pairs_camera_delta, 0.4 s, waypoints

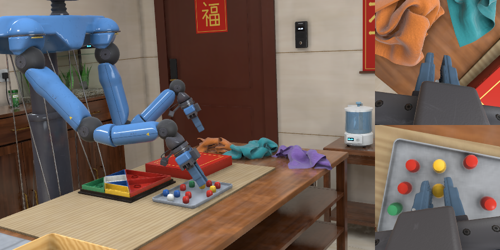R 52 201 1780, 56 83 3, -23 19 -96, 22. L 62 16 2352, 49 86 16, -2 20 -98, 13. Base. Camera 1386, -6 -98 -18

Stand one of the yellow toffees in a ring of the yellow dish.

R: position x=-50 y=-30 z=-5 rotation rx=-0.5 ry=-6.1 rz=-1.2 grip=-22 | L: position x=+0 y=+0 z=+0 | base forward=+0 left=+0 turn_left=+0.0
